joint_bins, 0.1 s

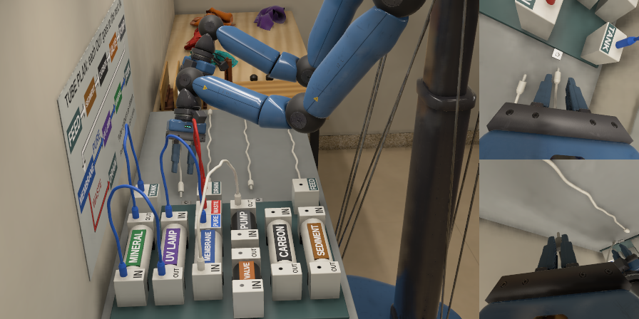R joints 16 13 105 27 -101 -53, 556 -254 114, 35 36 -86, -71 70 0, 13. L joints -29 26 75 -30 -107 -56, 556 74 63, 13 48 -87, 96 16 23, 29. Torso joints 726. Base. Camera 423 1472 848, -1 -88 -48, -100 2 -3

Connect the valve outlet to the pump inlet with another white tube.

128 128 128 128 128 128 1 129 127 124 128 133 130 80 128 128 128 128
